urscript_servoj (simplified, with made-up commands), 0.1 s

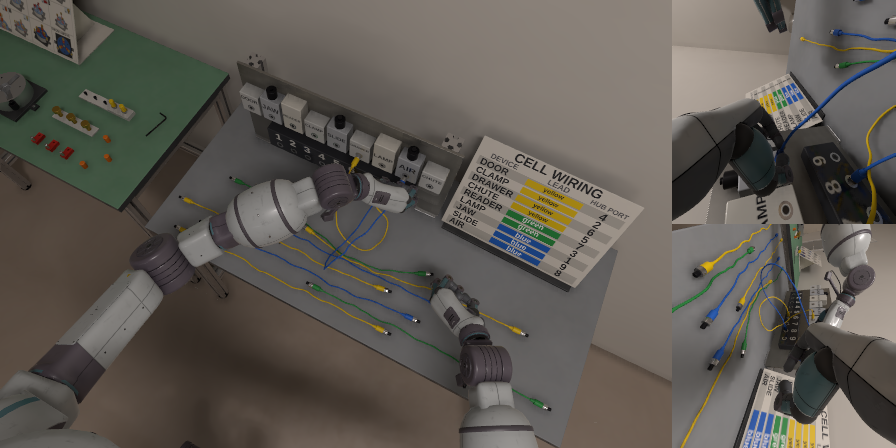R joints 72 70 -51 104 84 -26 -71, 808 -383 159, 78 -13 -61, 21 97 7, 7, tips 24 39 133, 26 77 135, 8 55 93. L joints 90 11 -54 71 52 -47 -62, 984 -132 203, 79 0 -62, 1 100 0, 0, tips 24 -44 134, 27 -73 136, 9 -54 93. Torso joints 441. Base. Camera 365 -266 1279, 37 20 -91, 46 -89 0
right: servoj([1.2502, 1.2265, -0.8974, 1.8098, 1.4656, -0.4456, -1.2444])
right: rq_move(241)
right: set_thumb([0.024, 0.039, 0.133])
right: set_index([0.026, 0.077, 0.135])
right: set_middle([0.008, 0.055, 0.093])
left: servoj([1.5793, 0.1915, -0.9449, 1.2406, 0.9002, -0.8121, -1.0836])
left: rq_move(255)
left: set_thumb([0.024, -0.044, 0.134])
left: set_index([0.027, -0.073, 0.136])
left: set_middle([0.009, -0.054, 0.093])
set_torso([0.441])
set_base([0.000, 0.000, 0.0000])

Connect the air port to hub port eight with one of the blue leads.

right: servoj([1.2501, 1.2261, -0.8975, 1.8090, 1.4666, -0.4455, -1.2456])
right: rq_move(240)
right: set_thumb([0.024, 0.038, 0.133])
left: servoj([1.5885, 0.1826, -0.9438, 1.2306, 0.9013, -0.8163, -1.0839])
left: set_thumb([0.025, -0.049, 0.130])
left: set_index([0.028, -0.068, 0.133])
left: set_middle([0.009, -0.054, 0.091])
set_base([0.000, 0.000, 0.0001])
